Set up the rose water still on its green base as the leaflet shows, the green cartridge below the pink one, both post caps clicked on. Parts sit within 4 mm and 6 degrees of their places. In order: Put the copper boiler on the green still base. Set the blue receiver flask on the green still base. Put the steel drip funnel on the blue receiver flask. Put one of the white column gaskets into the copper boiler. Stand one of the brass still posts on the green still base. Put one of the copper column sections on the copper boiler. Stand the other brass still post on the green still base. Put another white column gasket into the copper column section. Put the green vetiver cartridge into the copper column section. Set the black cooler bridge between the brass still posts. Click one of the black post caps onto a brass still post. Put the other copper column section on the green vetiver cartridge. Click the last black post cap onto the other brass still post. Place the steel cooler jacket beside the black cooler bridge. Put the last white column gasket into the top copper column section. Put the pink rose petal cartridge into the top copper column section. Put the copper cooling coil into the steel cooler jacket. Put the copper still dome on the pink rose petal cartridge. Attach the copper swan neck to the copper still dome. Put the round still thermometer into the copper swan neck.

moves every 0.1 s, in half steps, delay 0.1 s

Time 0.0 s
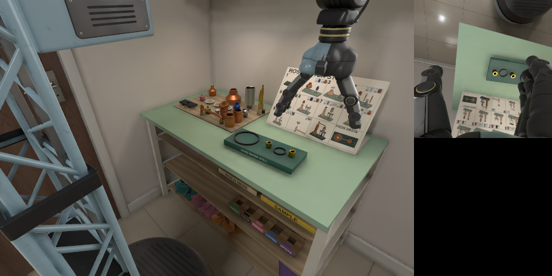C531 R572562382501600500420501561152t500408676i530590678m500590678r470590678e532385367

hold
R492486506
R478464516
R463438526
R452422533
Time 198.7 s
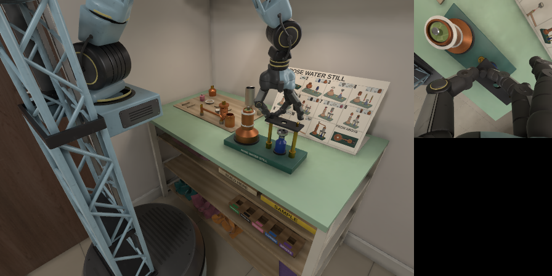C531 R559585435505598517600496495012t500481675i530595676m500516677r470595677e486427403

hold
R500502500
R500506500
hold
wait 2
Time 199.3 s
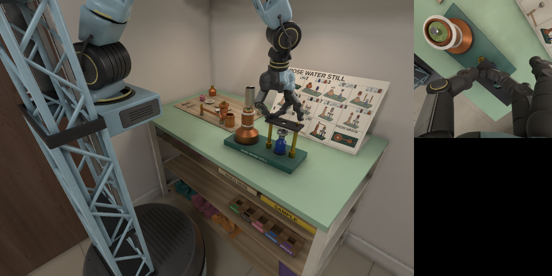C531 R559586435505598517600496495012t500481675i530595676m500516677r470595677e487428403

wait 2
Rt500505498m500491497
R500498500t500501500m500499500
Rt500499500m500501500
R500496500t500499500
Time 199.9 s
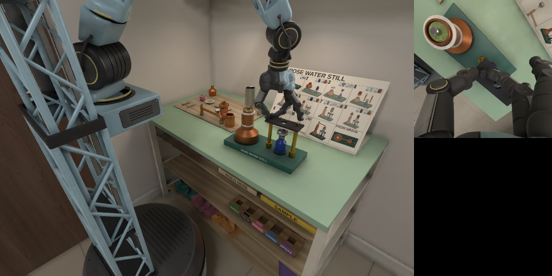C531 R559586435505598517600496495014t500480675i530595676m500517677r470595677e487428403

R500494500m500500499
R500488500t500499500m500501500
R500482500t500495500i500502499m500505500r500502499
R500474500t500492500i500515492m500508500r500516491
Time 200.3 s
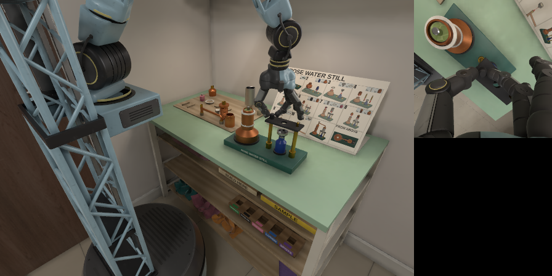C531 R559585435505598517600496495017t500479676i530595676m500519677r470595677e486427403

R499466502t500494500i500517491r500519489
R499460502t500496500i500516490r500519488
R500472500i500516489r500515489
Ri500513490r500512491
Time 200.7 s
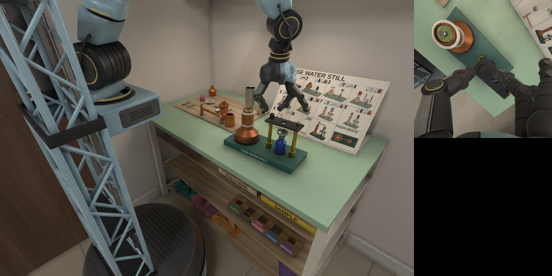C531 R559578435505598517600496495030t500472676i530611668m500526677r470612667e481424404

hold
Ri500504497r500505496
Ri500503497
R492498511t500495500m500504500
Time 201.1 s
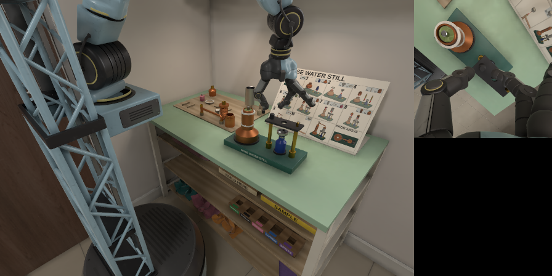C531 R559577435505598517600496495032t500472676i530622659m500527677r470624658e480423404

R478494531498498499500t500492500m500508500
R462490557496494499500t500489500m500511500
R449490574494490501500t500488500m500512500e478482541
R446496587492486501500t500489500m500510500e482486546
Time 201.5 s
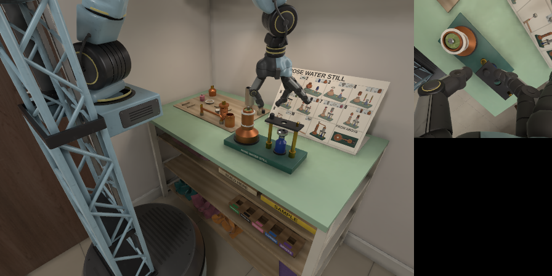C531 R555576441505599516600495497045t500465676i530625657m500533678r470625657e478422408

R443508594492484501500t500493500
R445522598492484501500
R449538599493484500500
R455548594493486500500
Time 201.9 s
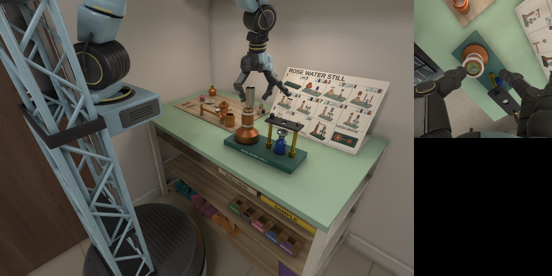C531 R544577459503599511600496507063t500456676i530625657m500542677r470625657e476420418

R458554590493486500500
R459556589493486500500e537526568
R462556588493484500500e538530571
R464556585493484500500e533532578
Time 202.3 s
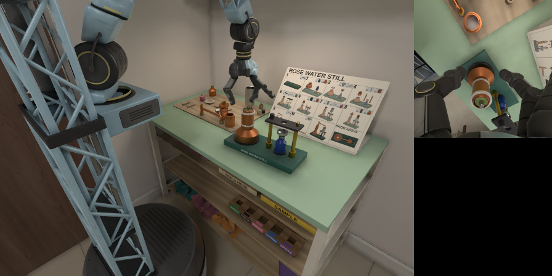C531 R536588478502600506598497517064t500455676i530625657m500543677r470625657e482424432

R465556580494486498500e524532583
R468550573495490497500e516530578
R474540560497494498500e511526564
R480530542498496499500e506520546
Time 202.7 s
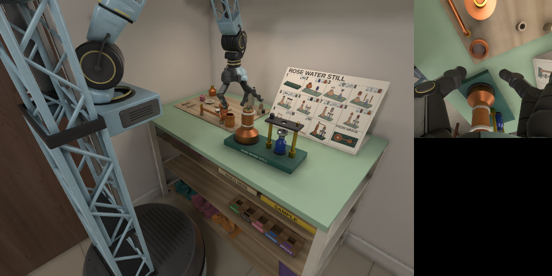C531 R529599494503600501596497526064t500455676i530625657m500543677r470625657e488431448

R489516522e503510524
Re500502507
hold
hold
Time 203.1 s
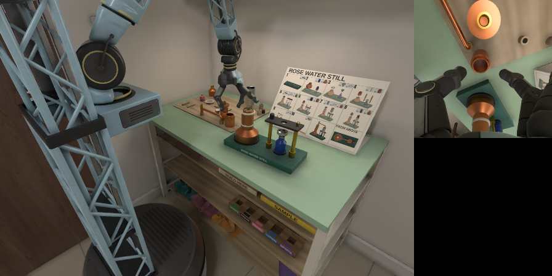C531 R526603500503600500596497528064t500455676i530625657m500543677r470625657e489433454

R498524496
R495548494
R496562495
R498556499
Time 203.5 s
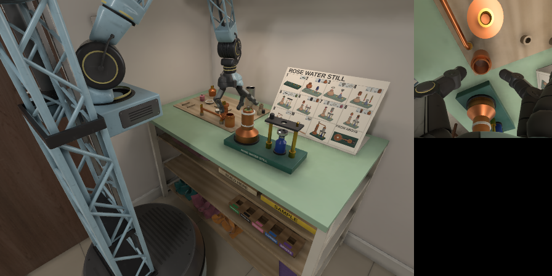C531 R526607499503600501596497528064t500455676i530625657m500543677r470625657e491436457

R498546499
R500534500
R500518500
hold
